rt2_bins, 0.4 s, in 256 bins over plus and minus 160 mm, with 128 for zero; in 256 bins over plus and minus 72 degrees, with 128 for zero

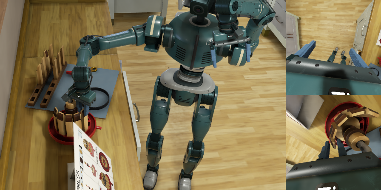R 505 -437 1118, 0 0 -100, -31 -95 0, 24. L 459 126 1473, 18 30 -94, 20 -94 -26, 110. Base. Camera 1571 -54 2239, -74 -9 -67, -18 98 7

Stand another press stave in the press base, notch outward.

0 117 123 163 128 128 119 199 128 128 128 128 128 128 0 128 128 128
